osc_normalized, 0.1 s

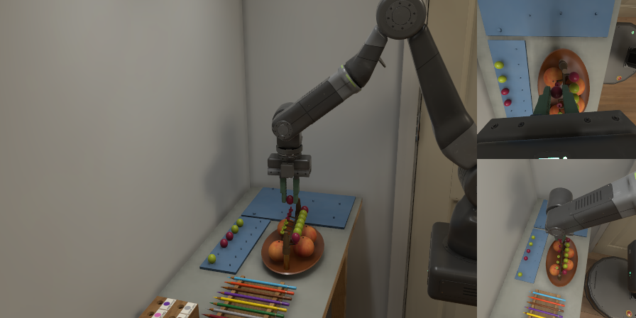R 538 -3 130, 0 0 -100, -99 -11 0, 20. Camera 183 1209 703, 36 -87 -34, -93 -37 -5

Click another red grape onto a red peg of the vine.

[0.000, 0.000, 0.000, 0.000, 0.000, 0.000, 1.00]
